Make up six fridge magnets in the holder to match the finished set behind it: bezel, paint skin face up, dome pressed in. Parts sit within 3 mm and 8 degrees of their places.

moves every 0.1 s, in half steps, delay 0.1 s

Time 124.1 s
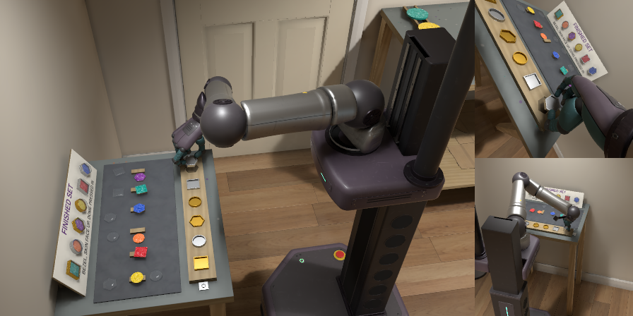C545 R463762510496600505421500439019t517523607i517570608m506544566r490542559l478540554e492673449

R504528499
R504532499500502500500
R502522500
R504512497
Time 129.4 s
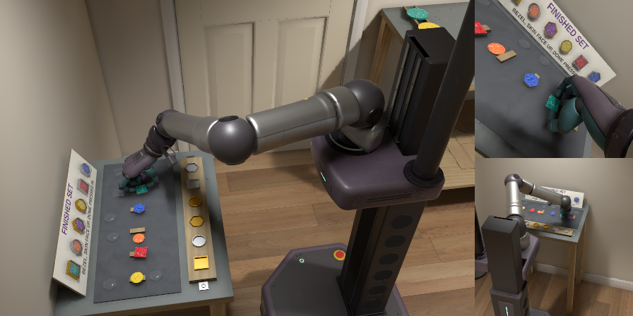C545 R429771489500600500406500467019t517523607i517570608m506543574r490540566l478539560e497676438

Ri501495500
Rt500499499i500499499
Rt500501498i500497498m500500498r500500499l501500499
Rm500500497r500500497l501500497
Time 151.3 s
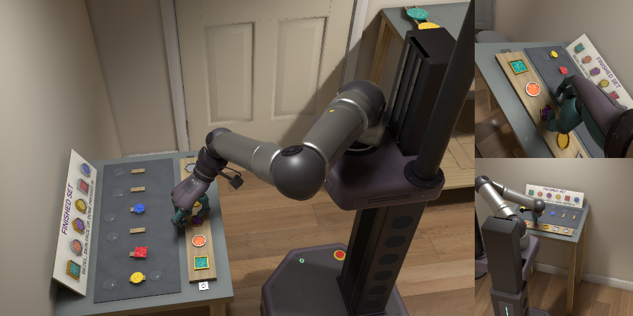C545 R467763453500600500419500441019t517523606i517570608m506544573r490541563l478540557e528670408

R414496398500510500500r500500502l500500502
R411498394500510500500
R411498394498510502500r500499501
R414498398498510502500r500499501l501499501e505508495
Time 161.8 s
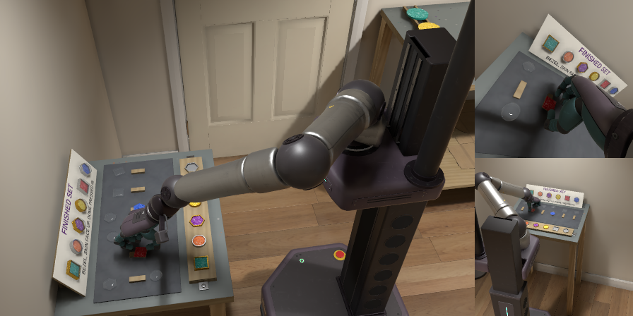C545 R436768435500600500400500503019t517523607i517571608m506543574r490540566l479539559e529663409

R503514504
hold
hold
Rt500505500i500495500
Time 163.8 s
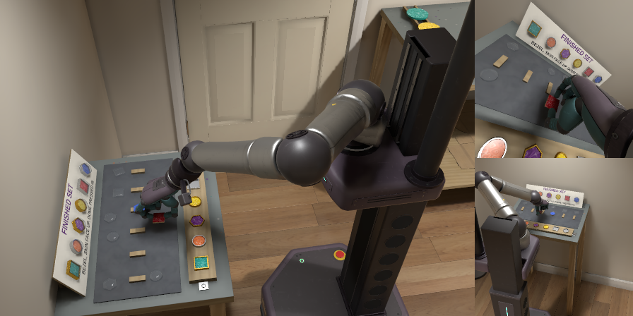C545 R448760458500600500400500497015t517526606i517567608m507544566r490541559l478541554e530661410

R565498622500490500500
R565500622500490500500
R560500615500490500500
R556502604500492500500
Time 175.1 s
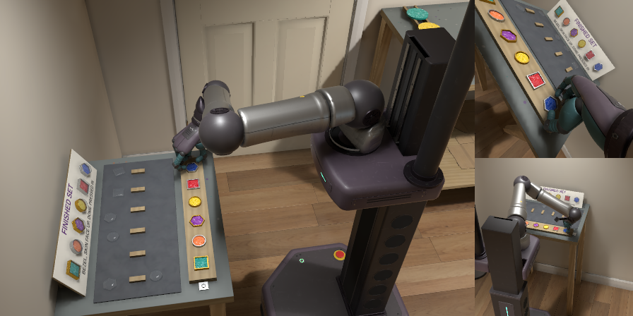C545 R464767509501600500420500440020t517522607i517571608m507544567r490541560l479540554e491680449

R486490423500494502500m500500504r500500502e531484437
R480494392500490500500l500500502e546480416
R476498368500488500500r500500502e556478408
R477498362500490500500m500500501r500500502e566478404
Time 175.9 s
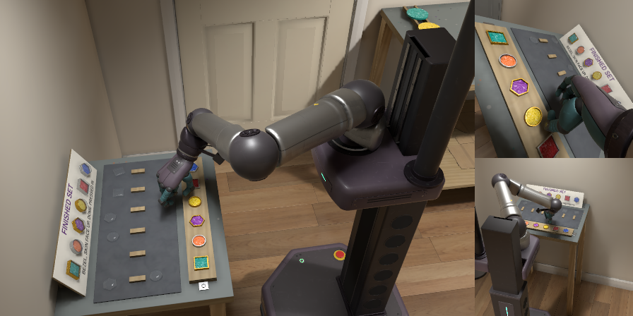C545 R457765471500600500427500432020t517522607i517572608m507544574r490541565l479540559e508673424

R475498362500488500500r500499501
R477498362500488500500e564488450
R475498362500488502500e561494454
R477498364500490502500e556498461
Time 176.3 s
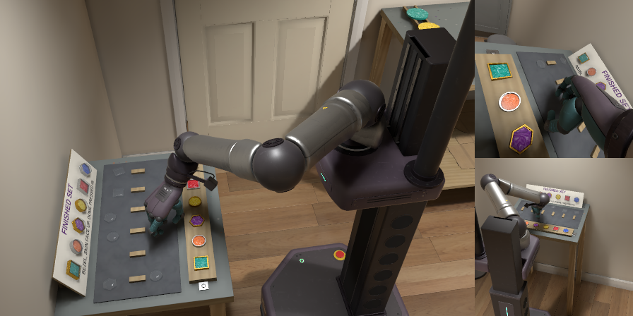C545 R453765446501600500432501427020t517522607i517572608m507544574r490540566l479539559e519670414

R476500370498490502500e545500469
R480502382498490500500e538504475
R484504411
R489508441500496500500
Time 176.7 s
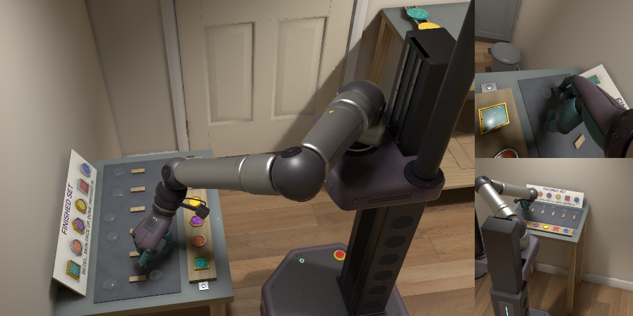C545 R449765424500600500437500423020t517522607i517572608m507544574r490540566l479539559e528670408

R495508470
R500506488
R502504498
hold
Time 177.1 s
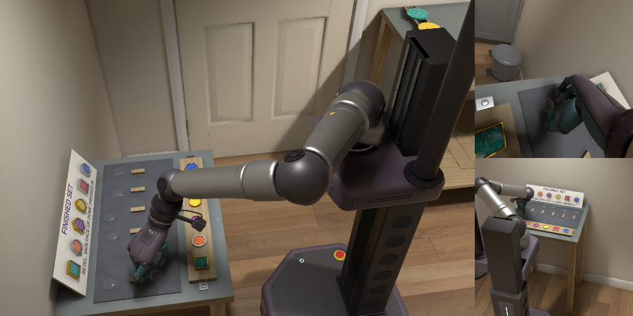C545 R447767418500600500437500422020t517522607i517572608m507544574r490540566l479539559e530671407

hold
hold
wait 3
R502514502
R502530502
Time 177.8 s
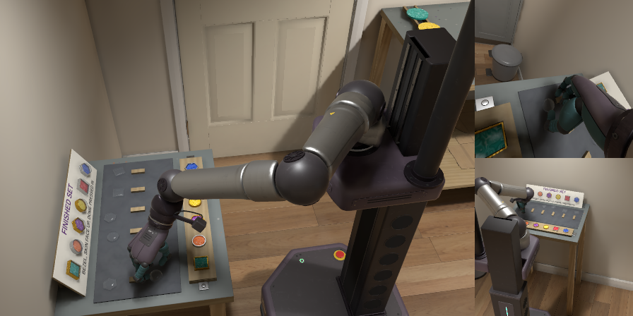C545 R447767418500600500437500422020t517522607i517572608m507544574r490540566l479539559e530672407

R500534502
R500526502
R500514502
hold
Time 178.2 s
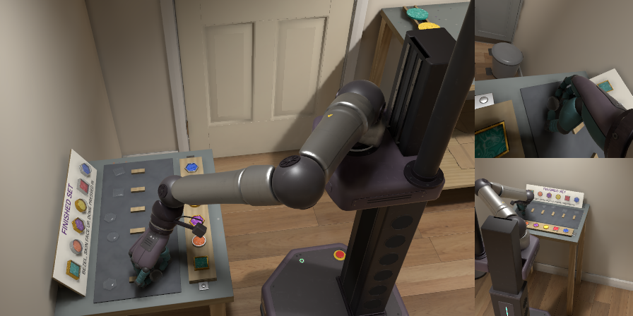C545 R447772418500600500437500422020t517522607i517572608m507544574r490540566l479539559e528674407

hold
Rt501505500i501495500
hold
Ri501495500
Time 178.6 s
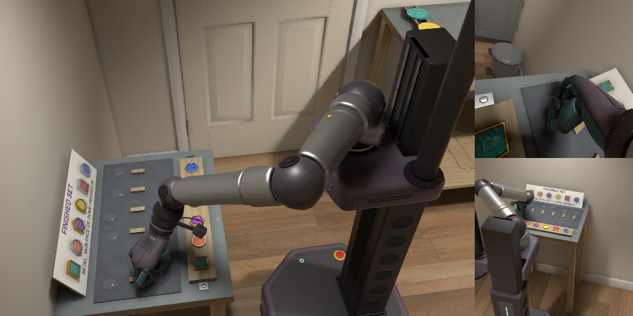C545 R447773418500600500437500422017t517524607i517569608m507544574r490540566l479539559e528675407

Rt500499499i500499499
Rt499501498i500497498m500500498r500500498l500500499
Rt500502498m500500497r500500497l500500497
R502496502t500504499i500496499m500500497
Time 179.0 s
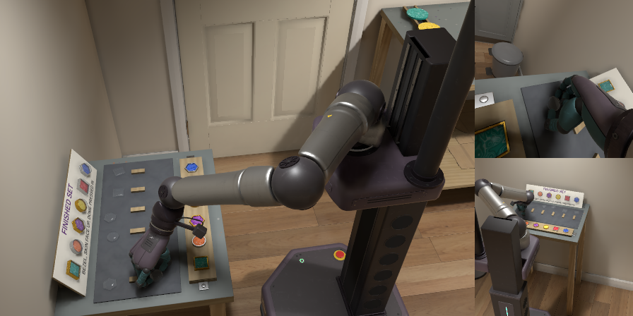C545 R447773418500600500437500422016t517525606i517568607m507544573r490540565l479539559e528675407

R502488502m500500497r500500497l501500497
R503478504m500500497r500500497
R512464512500502500500m500500497l501501498e513482495
R525454524500508500500m500500497r500500497l500500498
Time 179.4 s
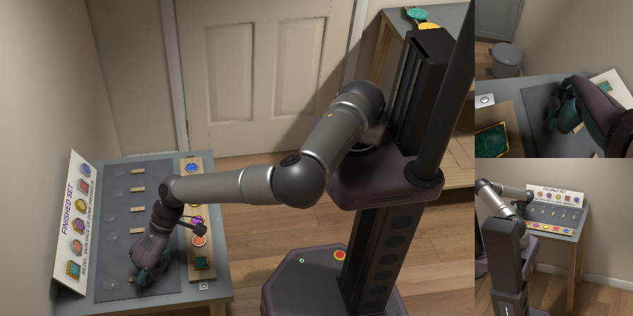C545 R448771418500600500437500422015t517526606i517568608m507544569r491540561l479539555e528674407

R549452546500516500500
R569456565500524500500i501496499m500500497r499501498l500501498
R581464577500530500500e548456487
R586472578500530500500e546466487
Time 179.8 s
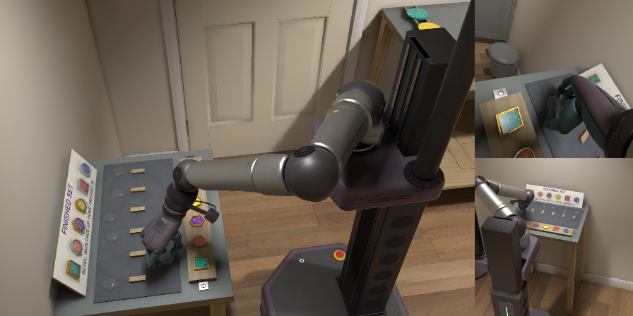C545 R456763426500600500430500429015t517526606i517568608m507544566r490540559l479540553e534667406

R581484575500530500500m500501499r500501499l500501499e537476491
R574496570500526500500e525488493
R557504555500520500500
R539510537500514500500
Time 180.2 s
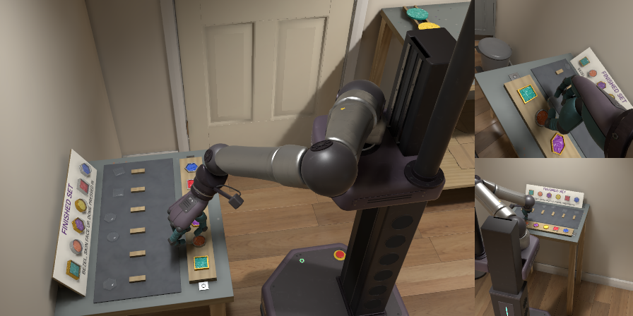C545 R469761439499600500418499442015t517526606i518568608m507545564r490541558l478541552e540662404

R522510520
R510508510
R503504504500500498500
hold
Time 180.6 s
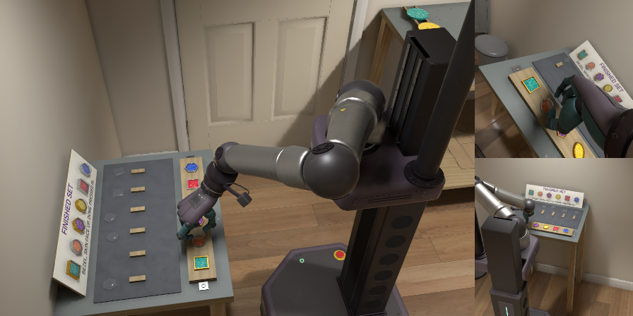C545 R473762442499600500416499446015t517526606i518568608m507545564r490541558l478542552e541663403

hold
hold
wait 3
R502512502
R502524502
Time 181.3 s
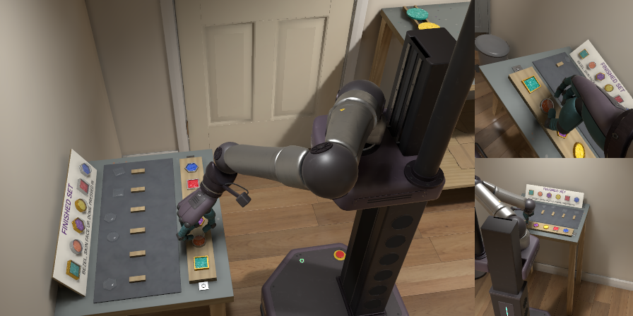C545 R473763442500600500416500446015t517526606i518568608m507545564r490541558l478542552e541663404

R503530504
R501524504
R500514502
R502508502
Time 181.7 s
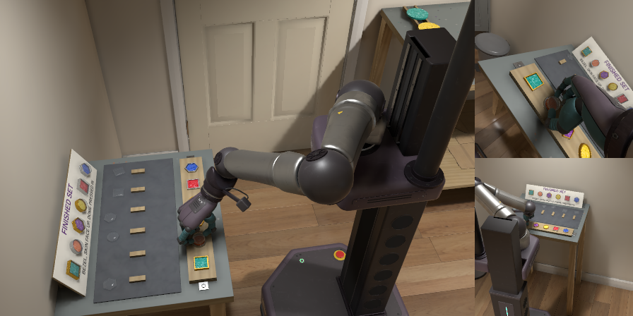C545 R473767442500600500416500446015t517526606i518568608m507545564r490541558l478542552e539667403

R502504502
hold
hold
hold
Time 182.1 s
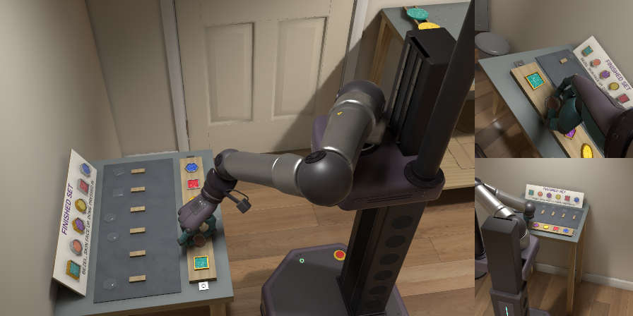C545 R473768442500600500416500446015t517526606i518568608m507545564r490541558l478542552e539668403

Rt500501500i500498499
Rt500501500i500499500
Rt500498500i500502500
Rt500496500i500503500
hold
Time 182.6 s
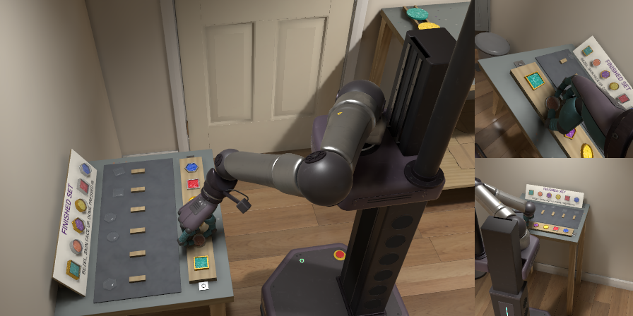C545 R473768442500600500416500446017t517525607i517569608m507545564r490541558l478542552e539668403

Rt500499500i500502500
R500492502m500499505r500500502l500499503
R501482504m500500506
R496472501500504502500i499500500m500500506r500499506l500499504
R491470496500510500500m500500505l500500503
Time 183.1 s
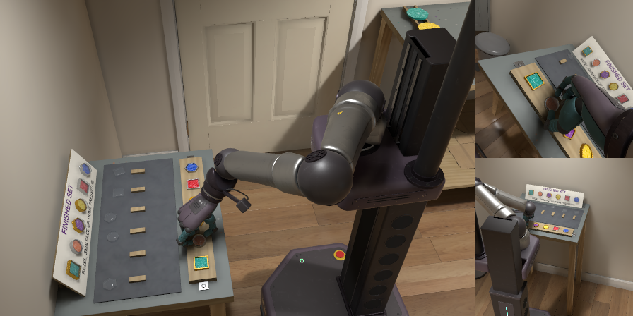C545 R473767442500600500416500446020t517523607i517571608m507544568r490541559l478541554e539667403

R477474486500520500500r500499505l500500502
R459484477500532500500m500499503r500500502l500500502
R446492471500540500500r500500502
R439496468500546500500
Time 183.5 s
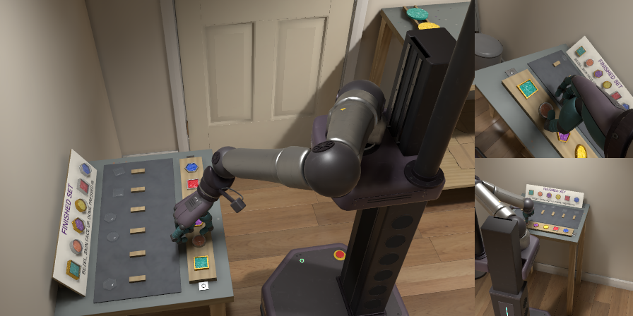C545 R469763440500600500411500455020t517523607i517571608m507544573r490540565l478540557e542662404

R437498467500548500500
R439498465500548502500l501499501
R439498467500548502500
R439498467500548500500
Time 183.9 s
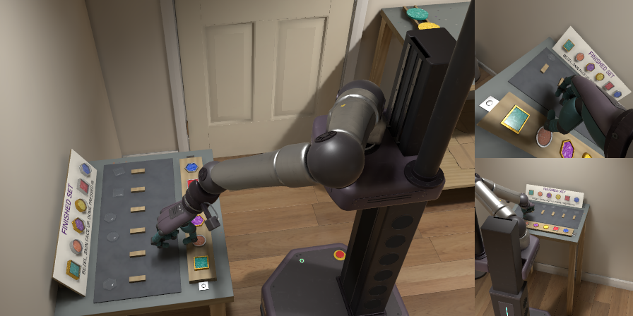C545 R460763435501600500402501478020t517523607i517571608m507543574r490540566l478540558e543657405

R446500473502542500500
R456498480500532502500
R469500487500524502500
R473496487500518502500e400430632
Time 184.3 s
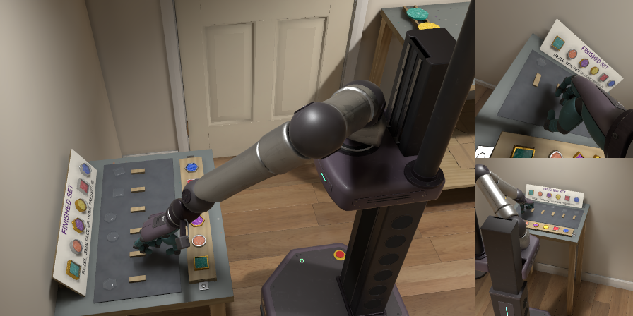C545 R449764428501600500400501507020t517523607i517571608m507543574r490540566l479539559e533646415

R471488485499518504500e413448622
R468488483498520502500e438480585
R463492476500530502500
R452498472500538500500
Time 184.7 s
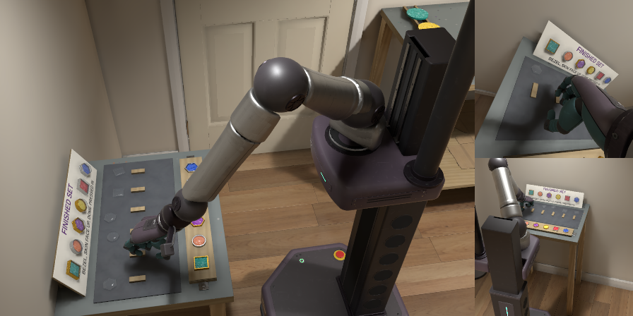C545 R443763426499600500402500519020t517523607i517571608m507543574r490540566l479539559e519637434

R443500468500544498500
R439500468500546498500
R441500468500548498500
R441500468500546500500
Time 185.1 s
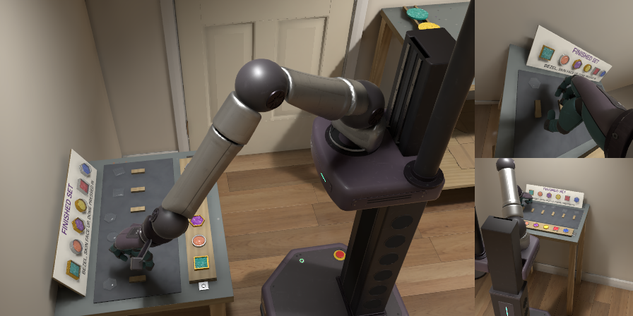C545 R434763420500600500409500542020t517523607i517571608m507543574r490540566l479539559e510643439

R446502469500544500500
R450506473500538500500
R464512480498530500500
R476516490498520500500
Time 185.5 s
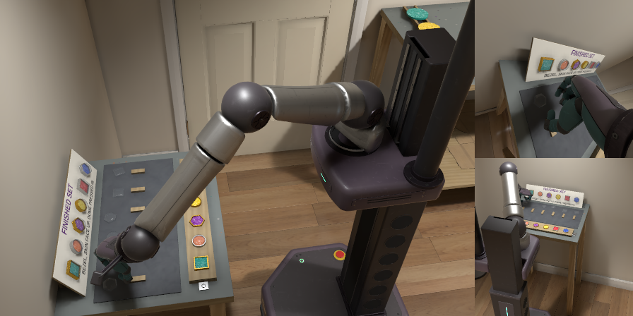C545 R424763414500600500424500565020t517523607i517571608m507543574r490540566l479539559e504656437

R489516496
R498514500
hold
R502502502500500502500
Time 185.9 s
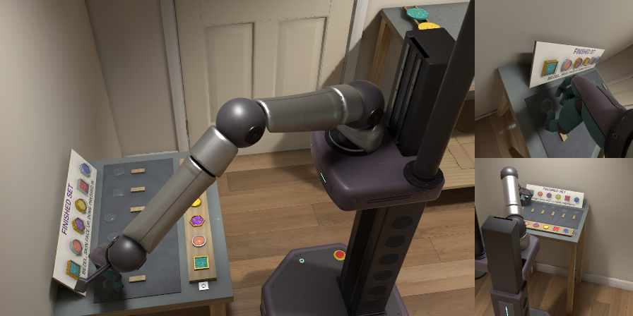C545 R421766412500600500430501571020t517523607i517571608m507543574r490540566l479539559e501663436

hold
hold
hold
hold
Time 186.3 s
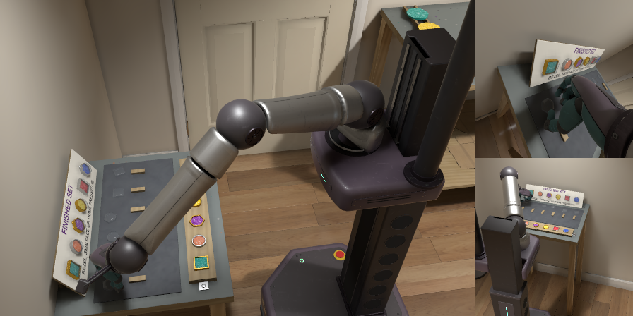C545 R421767412500600500430500571020t517523607i517571608m507543574r490540566l479539559e502663436

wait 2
R500516502
R500530502500502500500e496532489
R500536502
R500526500
R502514502
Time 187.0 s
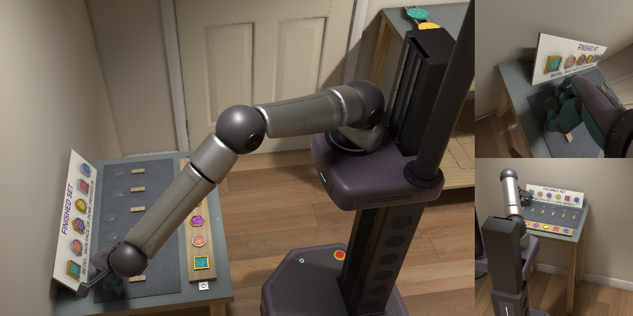C545 R420771412500600500430500572020t517523607i517571608m507543574r490540566l479539559e501667435

hold
hold
Rt500505500i500495500
hold
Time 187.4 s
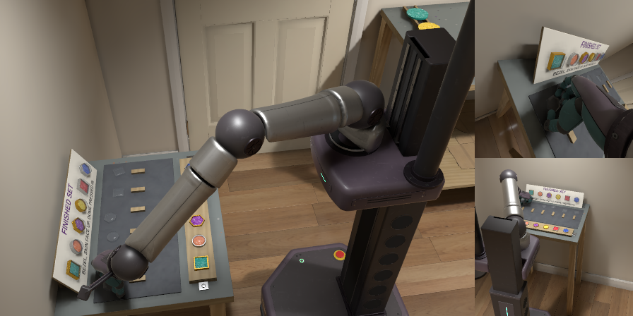C545 R420773412500600500431500572020t517523607i517571608m507543574r490540566l479539559e501668435

Ri500495500
Rt500499499i500499499
Rt500502498i501497498m500500498r500500498l500500499
Rm500500497r500500497l500500497
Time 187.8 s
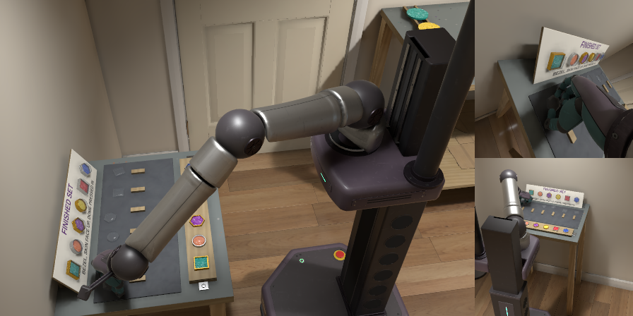C545 R420773412500600500431500572016t517525607i517568608m507543574r490540566l479539559e501668435

R500496502t500504499i500496499m500500497
R500488502m500500497r500500497l501500498
R503478504m500500497r500500497l501501498
R512464512500498500500m500500497l501501498
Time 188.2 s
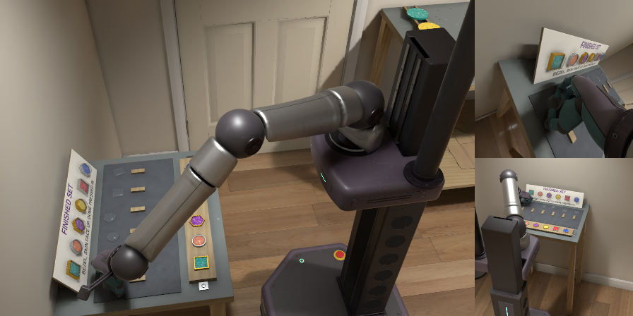C545 R420772412500600500431500572015t517526606i517568607m507543570r490540562l479539556e501668435

R527454526500494500500i501496499m500500497r500500497l500500498
R551450547500488500500m500500497l500500498
R574454568500484500500e540388519
R588462579500480500500m500501498r500501498l500501499e548388520
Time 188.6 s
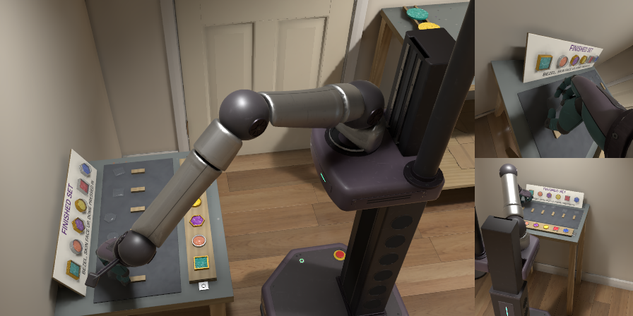C545 R426765417500600500427500569015t517526606i517568608m507543567r490540559l479540553e503658437

R593472583500480500500e552402517
R595484584500480498500e551420513
R595494584500480498500t501503499m500501499r499501499
R593498585500478498500
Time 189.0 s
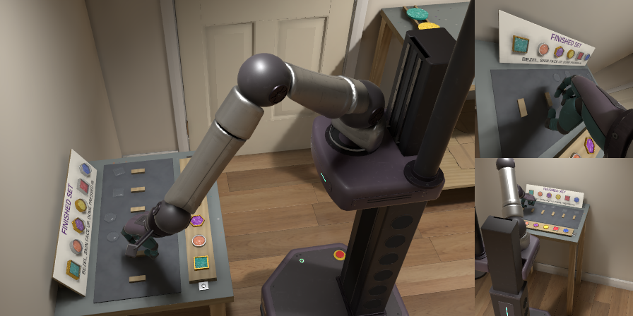C545 R441761431499600500419500559015t517526606i518568608m507544565r490541558l479541553e512639440

R590498581500478500500
R581498575502482500500
R571500564502486500500e554488453
R561500556500486500500e551500448
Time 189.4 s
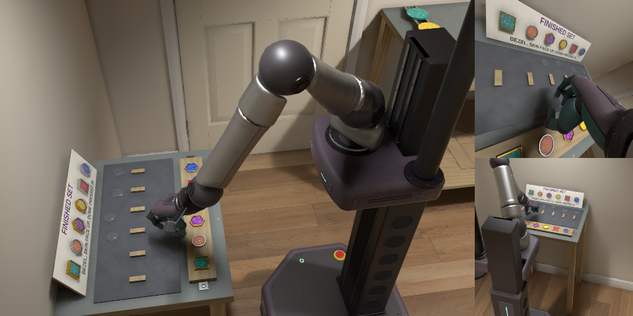C545 R456760445499600500413500549016t518526606i518568608m507545564r490541558l478541553e522631437

R559502554500488498500e529494478
R558502552502488498500e496478531
R554502551500490498500e472468568
R544504541500490500500e468474569
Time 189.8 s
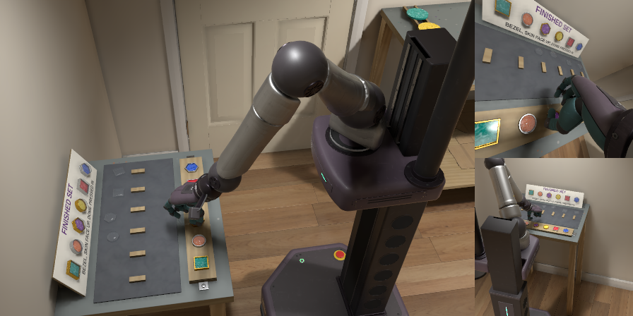C545 R466761454500600501409500542016t518526606i518568608m507545564r490541558l478541553e527629434

R534508530498490500500e471486554
R521510516e480498532
R512508508
R505504503
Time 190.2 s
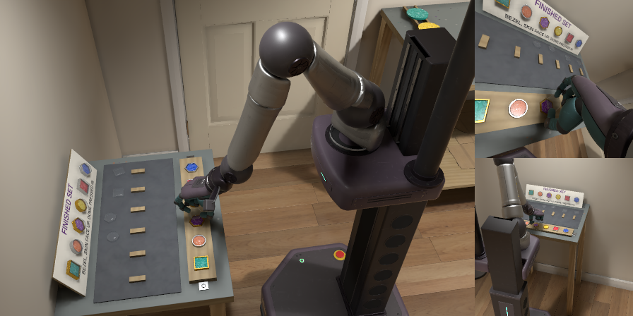C545 R471762459500600500407500538016t518526606i518568608m507545564r490541558l478541553e522626444

hold
hold
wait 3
R501514504
R503526506500502500500
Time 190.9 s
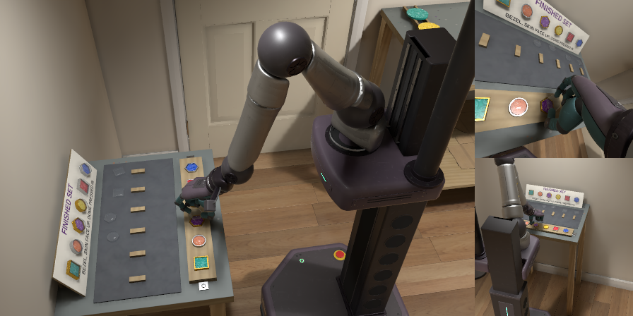C545 R471763459500600500407500538016t518526606i518568608m507545564r490541558l478541553e522626445

R503532506
R502524502
R502514502
R500506502
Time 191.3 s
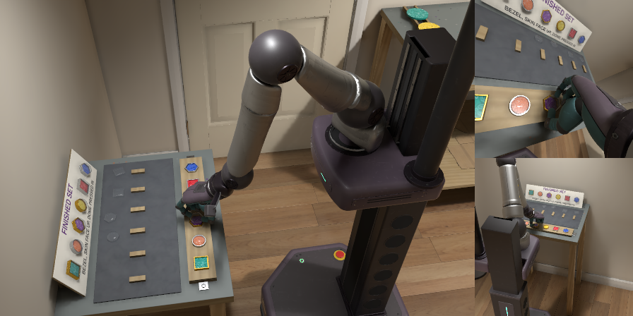C545 R472767459501600500408500538016t518526606i518568608m507545564r490541558l478541553e518630445

hold
hold
R502500502
hold
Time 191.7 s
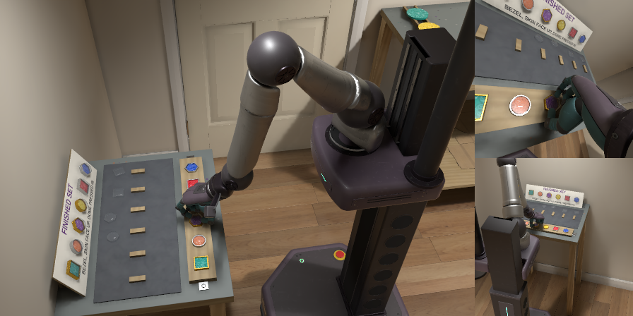C545 R471768459500600500408500538016t518526606i518568608m507545564r490541558l478541553e517631445

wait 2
Rt500501499i500498499
Rt499500500i500499500
Rt500498500i500502500
Rt500496500i500503500
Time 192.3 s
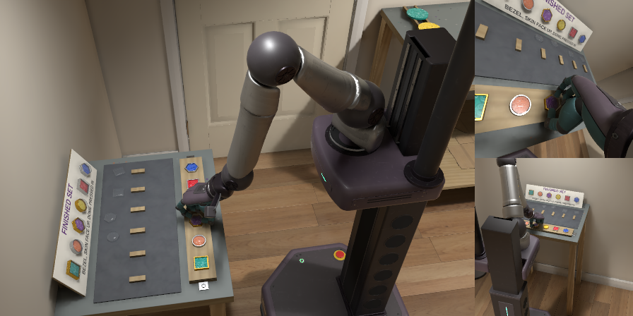C545 R472768459500600500408500538016t518526606i517568608m507545564r490541558l478541553e517631444

Rt500497500
hold
R502492502m500499504r500499502l500499502
R502482502m500500506r500498503
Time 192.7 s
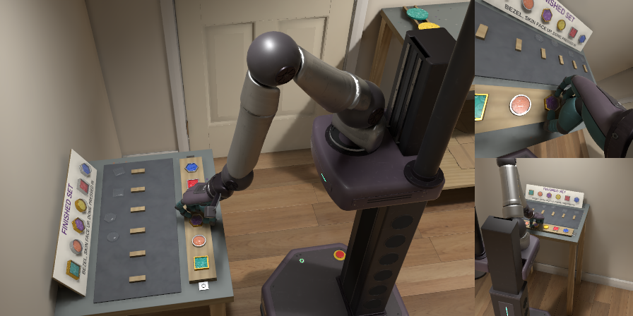C545 R472768459500600500408500538021t517522606i517571608m507545564r490541558l478541553e517631444

R494472501t499500500m500500506r500499506l501497503
R479468498i499500500m500499505l501498503
R452472493m500499504l501499503
R423484488r500500502
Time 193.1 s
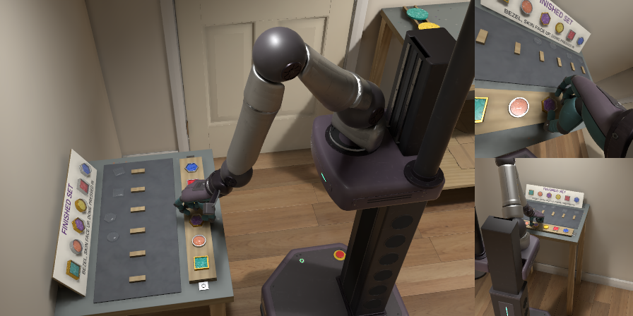C545 R470765459500600500408500538021t517522606i517571608m507544571r490540563l479538556e520628444

R399494484r500500502l500500502
R389498482r500500502
R387498480
R386496478l500501501
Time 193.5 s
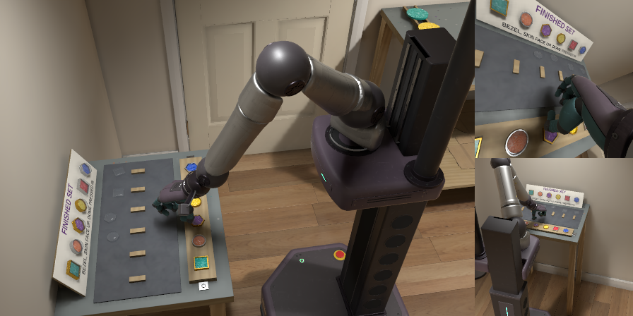C545 R457763457501600500408501539020t517522606i517571608m507544574r490540565l479538558e521634436

R383496475
R383494475
R390496478
R397500482500500502500
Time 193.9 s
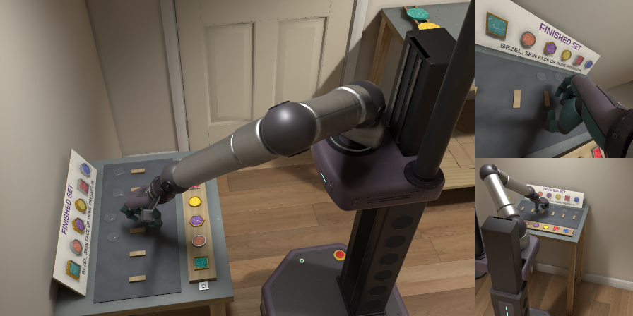C545 R434763452501600500408501538020t517522606i517571608m507544574r490540566l478539560e523654418

R414508487
R437516491
R464518494
R484518499
